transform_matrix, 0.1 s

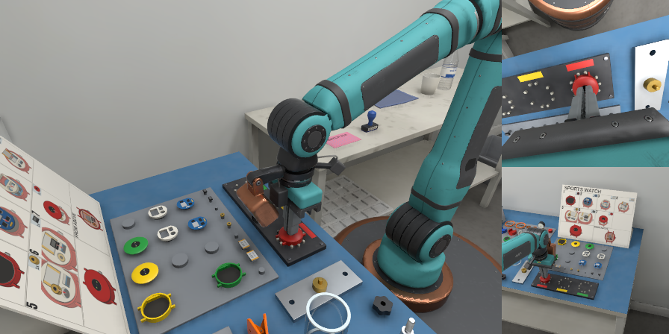R 495 70 844, 1 -2 -100, -20 98 -2, 4. Camera 707 527 1302, -23 -82 -53, -96 29 -3
matrix: -0.980 -0.198 0.013 0.495 -0.198 0.980 -0.016 0.070 -0.010 -0.018 -1.000 0.844; gripper: 0.004

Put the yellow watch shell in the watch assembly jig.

matrix: -0.980 -0.198 0.017 0.494 -0.199 0.980 -0.016 0.070 -0.013 -0.020 -1.000 0.851; gripper: 0.007
